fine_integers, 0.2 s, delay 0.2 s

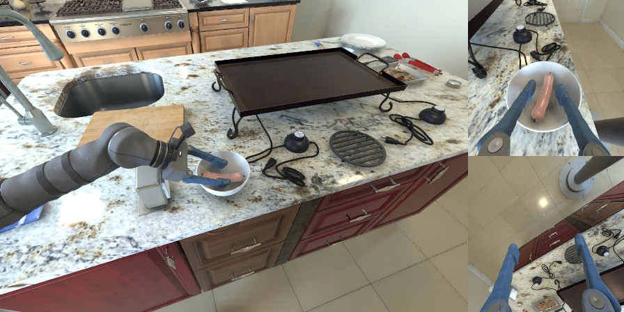R 352 -531 383, 0 0 -100, 0 100 0, 124. L 463 86 60, 29 -74 -61, -96 -26 -13, 46. Camera 100 10 513, 69 8 -72, 12 -99 0
35157,-53124,38274,-4,31410,-23,12400,46266,8607,5969,19196,-15647,10659,4622

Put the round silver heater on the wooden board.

35152,-53119,38278,-5,31409,-23,12400,45582,11109,13186,19268,-15710,10619,4622
